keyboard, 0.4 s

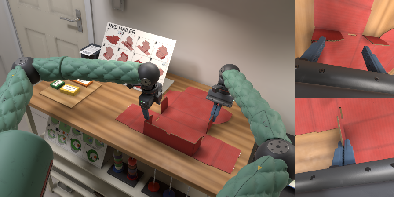R 320 765 866, -27 85 -44, -85 0 53, 2. L 48 721 865, 13 97 20, 51 -24 83, 84. Base. Camera 817, 2 61 79, 100 -4 0

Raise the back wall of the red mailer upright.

R> a11 r17 s18 i17 l11 x2
